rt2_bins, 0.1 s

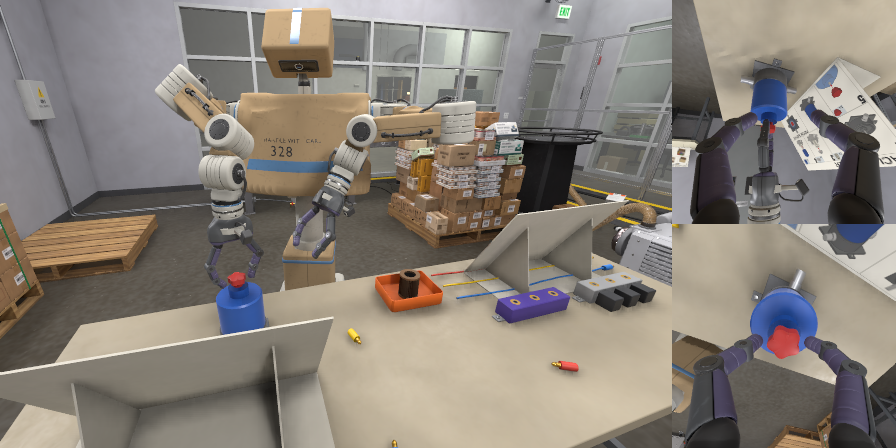R 460 -99 177, 0 -1 -100, 67 -75 1, 49, tips 0 -33 146, 0 32 146. L 386 48 221, 39 -43 -82, 74 68 0, 63, tips 0 40 146, 0 -40 147. Base. Camera 1030 152 540, -93 -5 -37, -5 100 0

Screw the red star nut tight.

0 128 128 128 128 128 137 157 128 128 128 128 128 128 128 128 128 128 128 128 128 128 128 128 128 128 128 128 128 128
